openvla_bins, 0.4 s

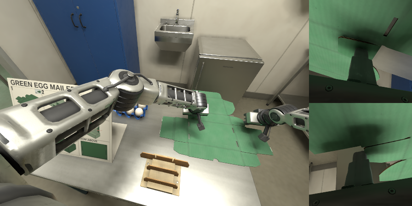R 473 101 636, 8 29 95, -98 -12 12, 0. L 207 59 662, 21 30 93, -97 -2 22, 0. Base. Head 16 45. Camera 530, 0 -71 -70

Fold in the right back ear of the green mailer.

123 123 125 128 128 128 0 128 128 128 128 128 128 0 128 128 128 128 128
